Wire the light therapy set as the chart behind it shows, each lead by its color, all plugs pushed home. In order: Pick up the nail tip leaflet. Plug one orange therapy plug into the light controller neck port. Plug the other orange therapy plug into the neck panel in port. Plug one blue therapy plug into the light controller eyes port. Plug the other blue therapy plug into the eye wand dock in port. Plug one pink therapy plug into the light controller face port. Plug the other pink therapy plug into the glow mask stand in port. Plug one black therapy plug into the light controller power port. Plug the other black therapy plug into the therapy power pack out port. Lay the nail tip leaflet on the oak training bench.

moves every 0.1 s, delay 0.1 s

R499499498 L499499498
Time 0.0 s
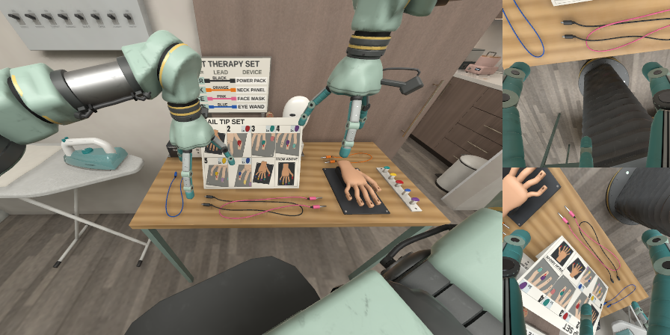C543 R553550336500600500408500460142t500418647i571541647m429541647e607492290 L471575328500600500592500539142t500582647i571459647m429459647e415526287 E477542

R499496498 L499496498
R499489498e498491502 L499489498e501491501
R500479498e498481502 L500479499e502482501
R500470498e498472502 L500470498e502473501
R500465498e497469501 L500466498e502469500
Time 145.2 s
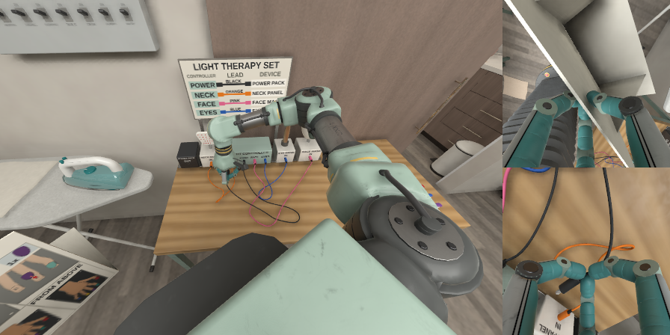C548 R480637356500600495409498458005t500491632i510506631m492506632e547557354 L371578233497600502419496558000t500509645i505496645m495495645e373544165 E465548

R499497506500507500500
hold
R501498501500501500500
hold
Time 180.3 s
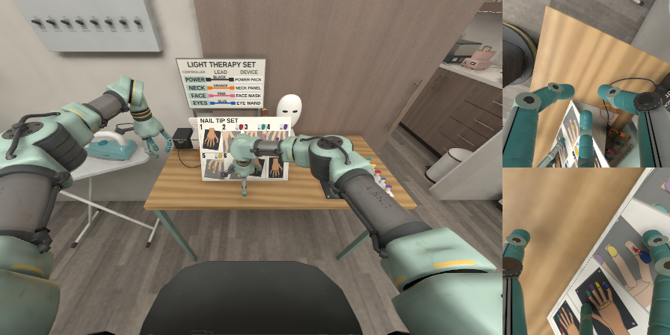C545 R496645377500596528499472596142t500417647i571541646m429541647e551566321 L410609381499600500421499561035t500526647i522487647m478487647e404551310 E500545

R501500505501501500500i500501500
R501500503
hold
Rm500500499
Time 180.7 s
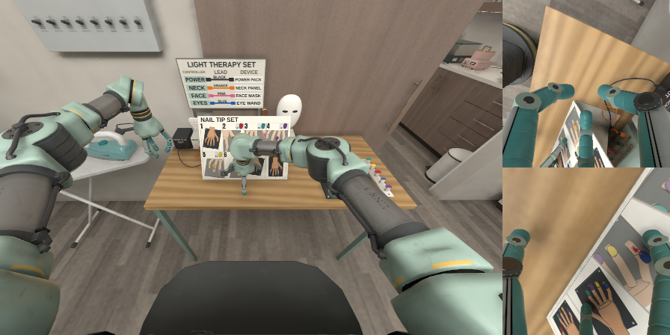C545 R496645379500596529500471596142t500417647i571541646m429541647e550567321 L410609381499600500421499561035t500526647i522487647m478487647e404551310 E500545

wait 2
R501497497 L501498494
R502495493i500502501m500500501 L500498488
R503490486 L498498478
R505485479i500499500 L497498469
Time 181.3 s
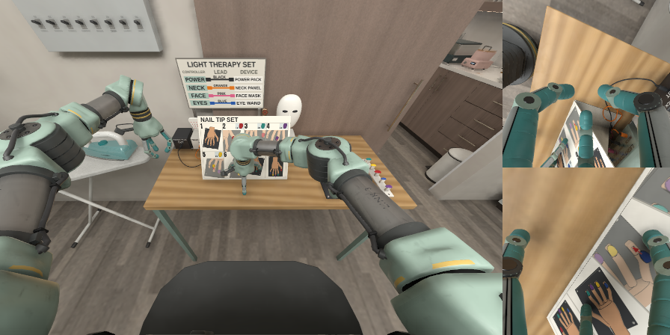C545 R496645378500596529500471596142t500417647i571542646m429541646e550567320 L410609380499600500421499561035t500526647i522487647m478487647e402551309 E500545

R511481472498500500500 L497498461
R520478469496500500500 L497498458
R529478466494500500500 L497498457
R535477464493500500500 L497498458
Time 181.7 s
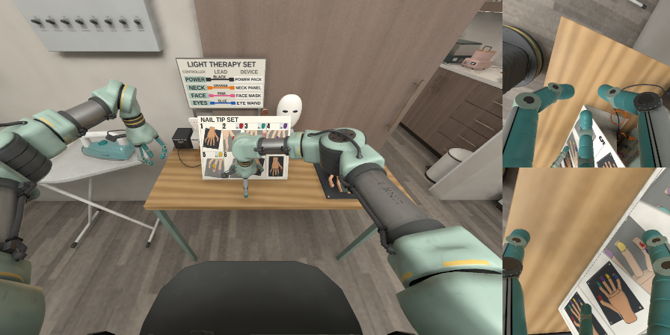C545 R499640371500596528500472596142t500417647i571541647m429541647e559561321 L409609369498600501421498561035t500526647i522487647m478487647e390551300 E500545

R539478463493500500500 L497499458
R540477463493500500500 L496499458
R540477463492500500500e539477493 L496499459
R539477463492500499500 L496498462
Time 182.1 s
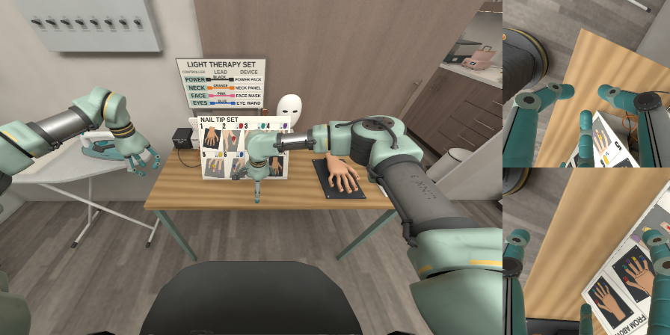C545 R511633359500598521500479598142t500417647i571541647m429541647e574553321 L407609355499600501421498561035t500526647i522487647m478487647e380552289 E500545

R538478464492500499500 L497498470
R535480466493500500500 L498498479
R528484473494500500500 L500499489
R521489481 L501499495
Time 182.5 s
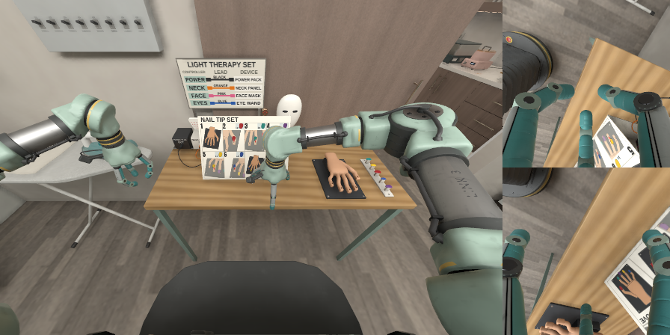C545 R524625347501599513500487599142t500417647i571541647m429541647e587545317 L405609345499600501421499561035t500526647i522487647m478487647e374552282 E500545

R511494489497500500500
R505497495
hold
hold
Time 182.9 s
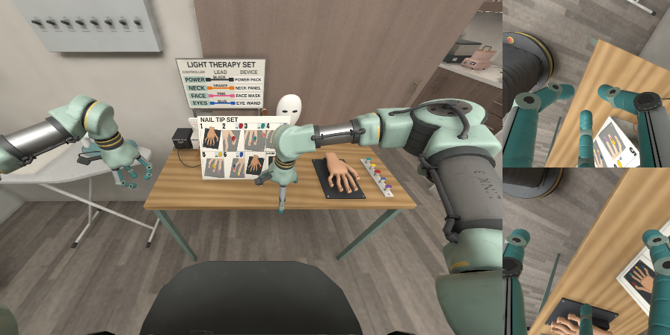C545 R529623342500600509500491600142t500417647i571541647m429541647e592543315 L405609344499600500421499561035t500526647i522487647m478487647e373552281 E500545

hold
hold
hold
hold
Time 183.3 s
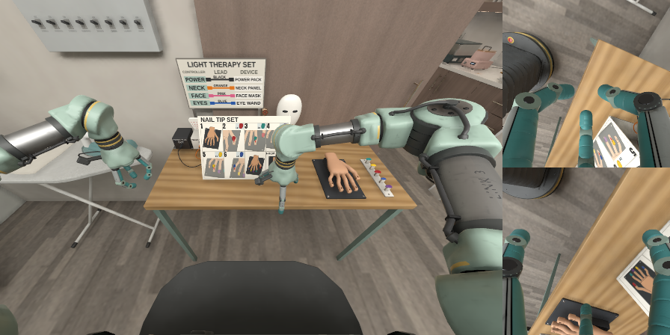C545 R529623342500600508500492600142t500417647i571541647m429541647e593542315 L405609344499600500421499561035t500526647i522487647m478487647e373552281 E500545

hold
hold
hold
hold
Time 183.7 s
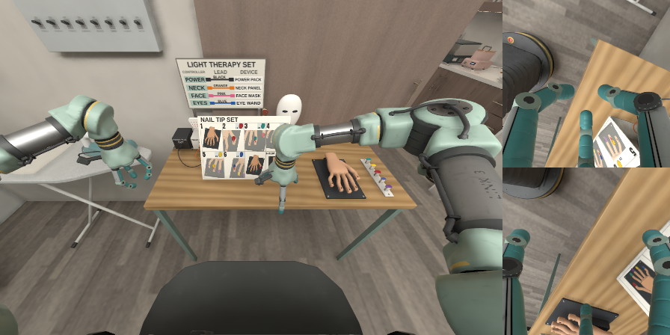C545 R529623342500600508500492600142t500417647i571541647m429541647e592542315 L405609344499600500421499561035t500526647i522487647m478487647e373552281 E500545

done
